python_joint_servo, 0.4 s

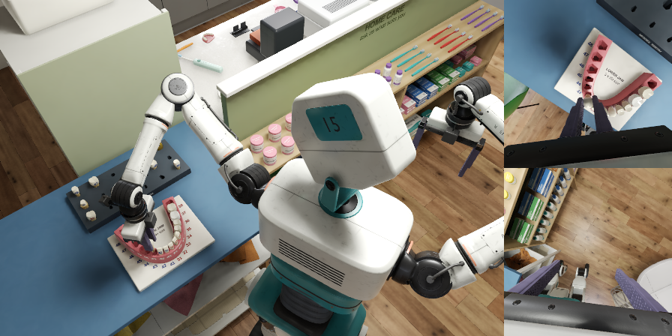R joints 131 35 -103 98 -56 97 -119, 412 -155 293, 0 0 -100, 0 -100 0, 128. L joints 151 56 40 126 69 69 -78, -166 467 122, 0 0 -100, 91 41 0, 21. Torso joints 389. Base. Camera -471 -140 1235, 50 35 -79, 54 -84 -4
right.servo_j([2.286, 0.617, -1.801, 1.705, -0.975, 1.695, -2.085])
right.gripper.move(0.128)
left.servo_j([2.633, 0.984, 0.700, 2.191, 1.206, 1.203, -1.364])
left.gripper.move(0.021)
torso.move(0.389)
base.move(0.000, 0.000, 0.000)

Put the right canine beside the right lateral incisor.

left.servo_j([2.679, 1.032, 0.766, 2.206, 1.303, 1.109, -1.407])
left.gripper.move(0.000)
